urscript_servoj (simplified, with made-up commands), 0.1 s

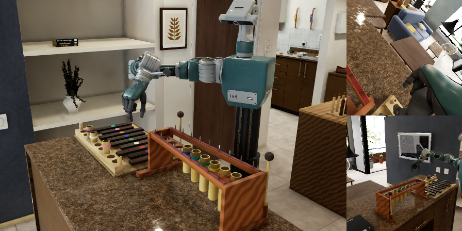R joints 80 73 -64 120 66 -84 53, 507 -278 247, 0 0 -100, 99 -14 0, 27, tips 15 18 124, 15 76 125, 7 44 75, -10 40 66, -21 39 59. Torso joints 876. Base. Camera 1519 431 663, -83 -45 -32, -48 88 1
servoj([1.3940, 1.2776, -1.1136, 2.0953, 1.1533, -1.4578, 0.9207])
rq_move(183)
set_thumb([0.015, 0.018, 0.124])
set_index([0.015, 0.076, 0.125])
set_middle([0.007, 0.044, 0.075])
set_ring([-0.010, 0.040, 0.066])
set_little([-0.021, 0.039, 0.059])
set_torso([0.876])
set_base([0.000, 0.000, 0.0000])

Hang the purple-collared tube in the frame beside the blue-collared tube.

servoj([1.3477, 1.4299, -1.0924, 2.0512, 1.1949, -1.3614, 0.8028])
set_ring([-0.010, 0.040, 0.065])
set_base([0.000, 0.000, -0.0001])
